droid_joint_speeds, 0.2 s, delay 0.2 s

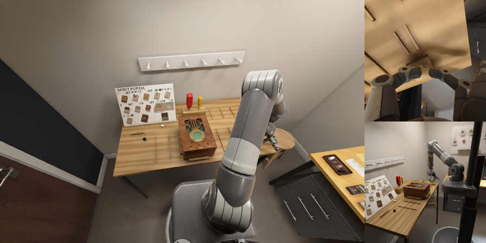R joints 23 49 -32 95 10 59 37, 433 -411 45, -13 3 -99, -45 -89 3, 14, tips 0 -20 158, 30 124 157, 0 18 160, -30 125 157. Torso joints 858. Base. Head -5 50. Camera 16 150 822, 63 -6 -77, -9 -100 0

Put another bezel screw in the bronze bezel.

[0.01, 0.04, 0.02, 0.00, 0.03, -0.04, 0.01, 0.90, 0.000, 0.000, 0.000, 0.000, 0.000, 0.000, 0.000, 0.000, 0.000, 0.000, 0.000, 0.000, 0.000, 0.000, 0.000, 0.00, 0.00, 0.00]
